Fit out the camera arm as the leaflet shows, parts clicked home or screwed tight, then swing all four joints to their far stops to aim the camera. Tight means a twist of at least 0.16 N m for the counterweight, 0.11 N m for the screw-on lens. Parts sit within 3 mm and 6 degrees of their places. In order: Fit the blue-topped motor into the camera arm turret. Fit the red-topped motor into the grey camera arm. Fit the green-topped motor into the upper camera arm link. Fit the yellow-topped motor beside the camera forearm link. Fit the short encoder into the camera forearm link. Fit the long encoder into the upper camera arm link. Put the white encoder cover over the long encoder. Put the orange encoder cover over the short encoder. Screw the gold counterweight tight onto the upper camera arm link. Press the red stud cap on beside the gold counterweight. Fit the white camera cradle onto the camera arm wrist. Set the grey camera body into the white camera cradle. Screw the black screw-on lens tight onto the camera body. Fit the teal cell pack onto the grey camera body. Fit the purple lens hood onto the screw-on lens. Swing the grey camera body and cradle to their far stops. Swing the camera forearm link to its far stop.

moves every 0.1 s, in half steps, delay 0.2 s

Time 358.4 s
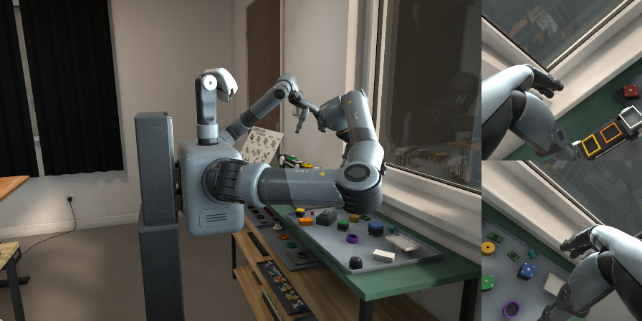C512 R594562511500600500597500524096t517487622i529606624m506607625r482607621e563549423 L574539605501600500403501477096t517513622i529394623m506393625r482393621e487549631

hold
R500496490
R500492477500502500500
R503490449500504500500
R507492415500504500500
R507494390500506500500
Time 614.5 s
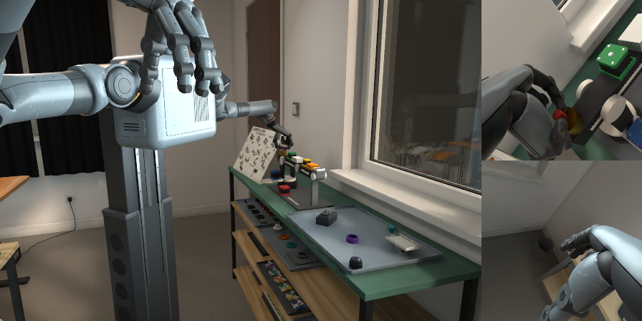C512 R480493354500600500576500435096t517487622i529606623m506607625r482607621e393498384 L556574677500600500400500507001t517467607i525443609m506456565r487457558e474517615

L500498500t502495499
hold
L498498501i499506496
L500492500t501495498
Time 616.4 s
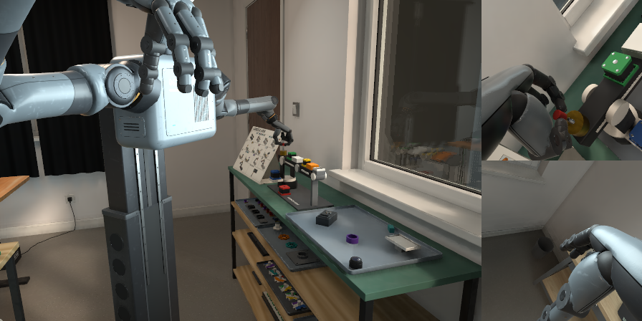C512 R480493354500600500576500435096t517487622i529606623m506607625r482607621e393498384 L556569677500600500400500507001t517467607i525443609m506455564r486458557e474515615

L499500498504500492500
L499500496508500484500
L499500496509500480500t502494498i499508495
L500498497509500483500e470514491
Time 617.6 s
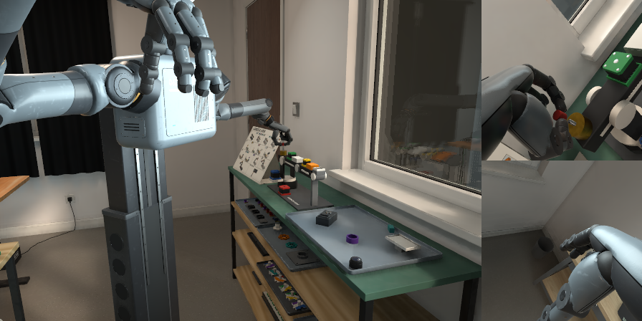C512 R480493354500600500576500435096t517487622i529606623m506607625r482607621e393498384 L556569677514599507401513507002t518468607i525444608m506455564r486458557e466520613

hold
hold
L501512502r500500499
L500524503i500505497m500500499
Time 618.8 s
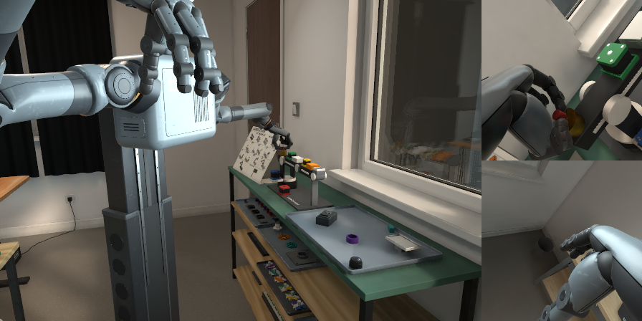C512 R480493354500600500576500435096t517487622i529606623m506607625r482607621e393498384 L556574677514599507401513507002t518468607i525444608m506455564r486458557e467522612

Lt501497499i500503498
Lt501500500i500500499
Lt500501500i500499500
Lt500502500i500498500
Lt500503500i500498500
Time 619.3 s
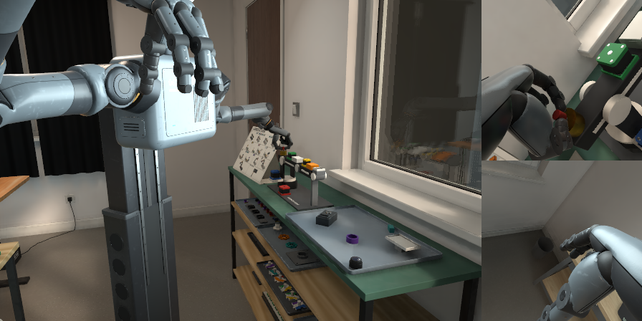C512 R480493354500600500576500435096t517487622i529606623m506607625r482607621e393498384 L556574677514599507401513507002t518468607i525443608m506455564r486458557e467522612

Lt500503500i500497500
Lt500508501i501490500m500501504r500501504
Lt500506501m500500506r500501505
Lm500500506r500501505
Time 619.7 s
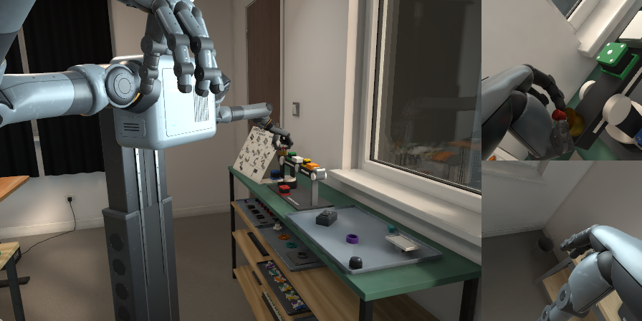C512 R480493354500600500576500435096t517487622i529606623m506607625r482607621e393498384 L556575677514599507401513507006t518471607i525441608m506455564r486458557e467522612

Lt500501500i500497501m500500506r500501505
Lm500500505r500501505
hold
Lm500500502
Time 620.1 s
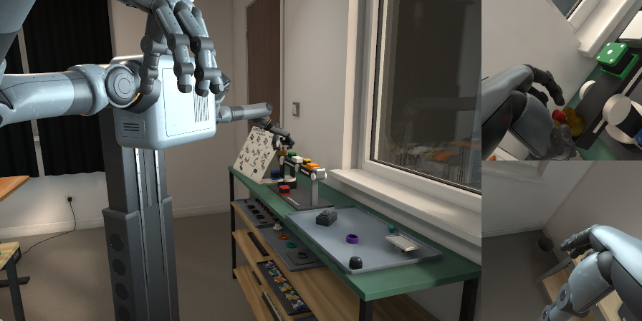C512 R480493354500600500576500435096t517487622i529606623m506607625r482607621e393498384 L556575677514599507401513507016t518476608i526432608m506456571r487459563e467522612

Lm500500501
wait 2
L500488500
L503470500
L511460501497496502500
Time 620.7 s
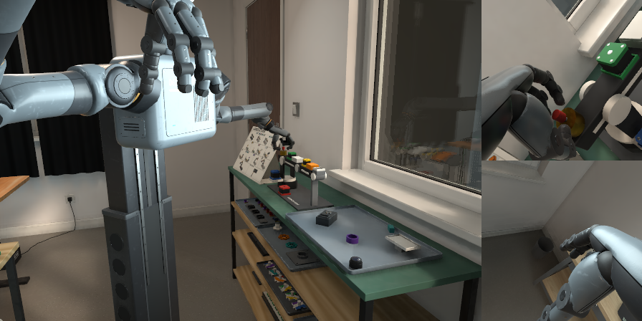C512 R480493354500600500576500435096t517487622i529606623m506607625r482607621e393498384 L556575677514599507401513507016t518476608i526431609m506456574r487460566e467522612

L521462501494490502500
L523474500494490502500
L513488500496494501500
hold
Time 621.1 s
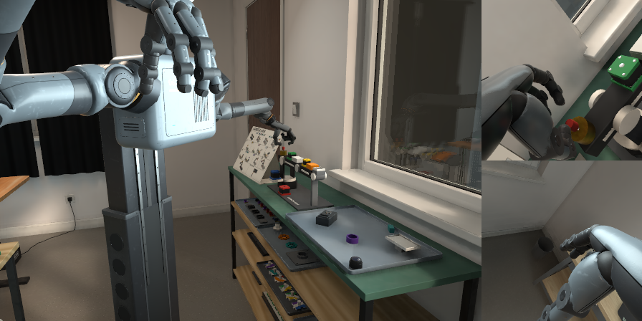C512 R480493354500600500576500435096t517487622i529606623m506607625r482607621e393498384 L558568677513599505401512504016t518476608i526431609m506456574r487460566e468519614

L500500500
hold
Lt500501501i500498502m500500501
Lt499506508i501491510m500499512
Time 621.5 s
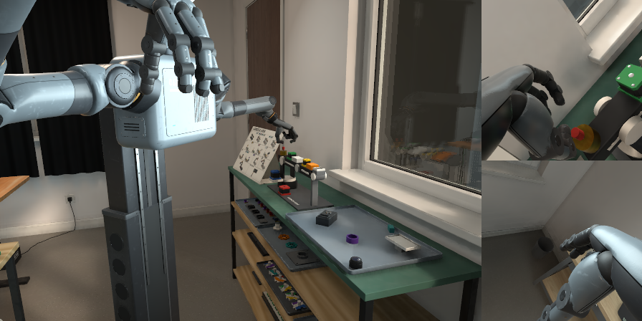C512 R480493354500600500576500435096t517487622i529606623m506607625r482607621e393498384 L560566677512599504401512501016t518476608i526431609m506456574r487460566e469518614

Lt499519514i502477515m500487533
Lt500528514i502470512m500456547
Lt500529507i502476505m500442538
Lm500455518
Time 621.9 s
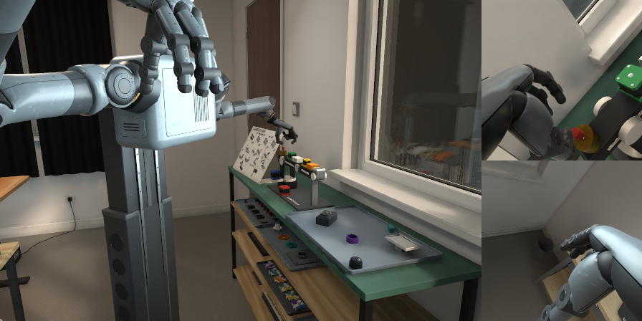C512 R480493354500600500576500435096t517487622i529606623m506607625r482607621e393498384 L560566677512599504401512501028t517483615i527421620m506455588r487460566e469518614

Li501494498m500475501
Lt500504499i500496499m500489499
hold
Lm500496500
